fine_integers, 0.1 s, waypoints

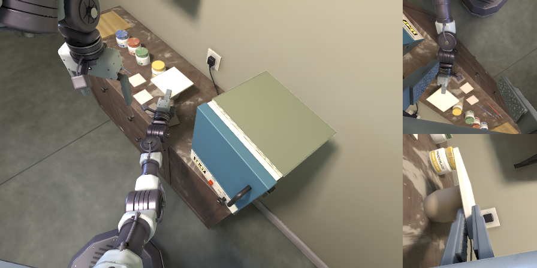R 807 -106 90, 100 7 0, 0 0 100, 10. L 513 -29 361, 0 0 -100, 0 100 0, 104. Camera 199 -294 798, 51 1 -86, 19 -98 11
80686,-10574,9001,11744,12612,12623,964,51300,-2863,36137,-1,-31404,-21,10400

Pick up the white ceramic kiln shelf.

80689,-10572,9401,11722,12582,12703,68,51145,-3097,35937,134,-31268,123,10400
